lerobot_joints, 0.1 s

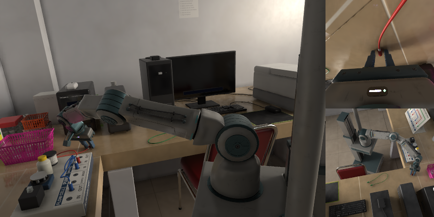R joints -6 72 -44 49 15 58 71, 750 -236 15, 3 -50 -87, 100 6 0, 26. Torso joints 457. Base. Camera 69 629 486, 29 -91 -29, -96 -28 -8
{"j1.pos": -5.8, "j2.pos": 72.1, "j3.pos": -44.2, "j4.pos": 49.4, "j5.pos": 14.8, "j6.pos": 58.4, "j7.pos": 71.1, "grip.pos": 24, "t1.pos": 457.1, "forward.pos": 0.0, "left.pos": 0.0, "turn_left.pos": 0.0}

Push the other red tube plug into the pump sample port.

{"j1.pos": -5.7, "j2.pos": 72.5, "j3.pos": -44.2, "j4.pos": 49.2, "j5.pos": 14.8, "j6.pos": 58.3, "j7.pos": 71.3, "grip.pos": 0, "t1.pos": 456.7, "forward.pos": 0.0, "left.pos": 0.0, "turn_left.pos": 0.0}
